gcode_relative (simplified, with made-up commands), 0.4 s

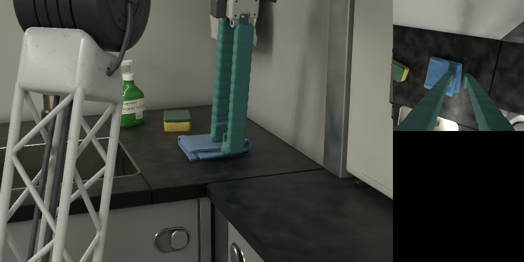R 820 -168 1135, 15 9 -98, -85 -50 -17, 36. Camera -492 -319 1527, 95 16 -28, 16 -99 -2

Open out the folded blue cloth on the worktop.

G91 G1 X-3.9 Y1.2 Z-8.0
